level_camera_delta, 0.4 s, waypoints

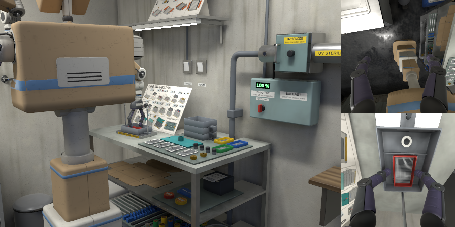R -202 403 1887, -1 100 2, -67 1 -74, 54, tips 0 -25 146, 0 46 147. L -720 60 1520, 0 100 1, 82 0 58, 126, tips 0 75 146, 0 -74 147. Base. Camera 458, 0 18 98, 100 1 0

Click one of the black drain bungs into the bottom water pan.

R499408500500500501484t500500500i500482500 L500500499501500500500 B500500500
